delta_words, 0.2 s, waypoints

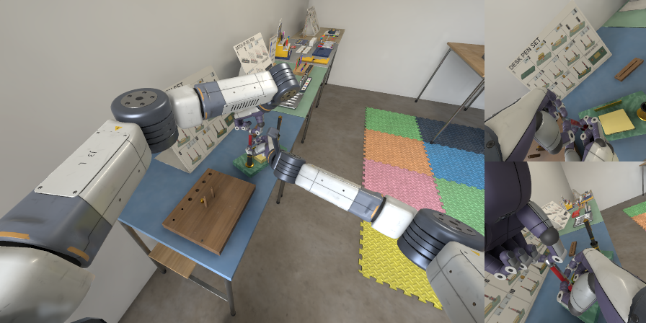R 25 453 558, -77 44 46, 51 0 86, 2, tips 17 33 107, 19 55 109, 6 45 63, -10 43 56, -22 42 51. L 24 394 554, 2 100 -1, 83 -2 -56, 3, tips 18 -31 107, 19 -54 109, 7 -43 74, -10 -40 66, -22 -39 59. Head 12 44. Camera 1349, 0 69 72, 100 0 0

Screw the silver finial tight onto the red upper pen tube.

R down 1 tipaway 1 close 2t500510493i504483487m500499500r500500500l500500500 L down 1 away 1 tipaway 1 cw 49 tipright 1 close 3t501489495i502510492m500500495r500500495l501499496
